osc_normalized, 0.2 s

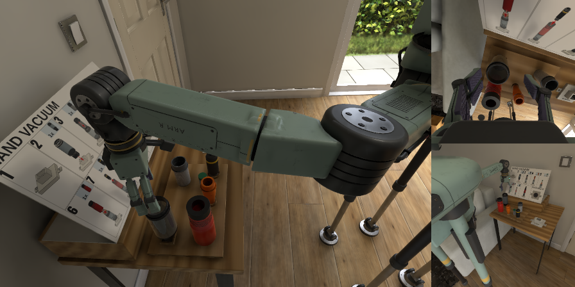R 859 5 201, 0 0 -100, 2 -100 0, 82. Base. Camera 742 353 618, -10 -74 -67, -98 20 -8

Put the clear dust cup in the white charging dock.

[-0.015, 0.028, -0.023, 0.000, 0.000, 0.000, -0.37, 0.000, 0.000, 0.000]
